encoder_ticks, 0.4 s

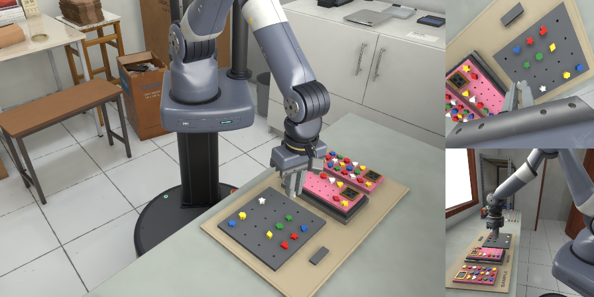R joints -26 48 82 0 50 4, 501 212 893, 0 0 -100, 38 -93 0, 11. Torso joints 533. Base. Camera 1116 5 1470, -80 6 -59, 8 100 -1
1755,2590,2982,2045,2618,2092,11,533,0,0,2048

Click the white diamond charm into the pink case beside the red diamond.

1663,2626,2912,2046,2650,2011,0,533,0,0,2048
